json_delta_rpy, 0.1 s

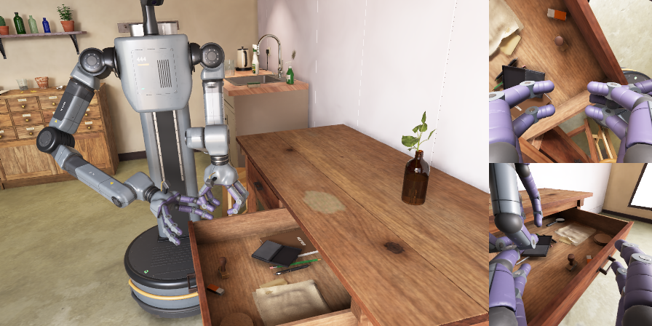R 576 97 172, 62 71 -34, 75 -66 0, 151, tips 22 -88 176, 22 87 176, -22 87 176, -22 -87 176. L 542 200 188, 0 0 -100, -54 -84 0, 50, tips 22 34 158, 22 -35 158, -22 -35 158, -22 35 158. Camera 1596 122 765, -92 14 -36, 17 98 -5

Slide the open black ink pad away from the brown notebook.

{"right": {"position": {"x": -5.3, "y": -7.8, "z": -1.0}}}
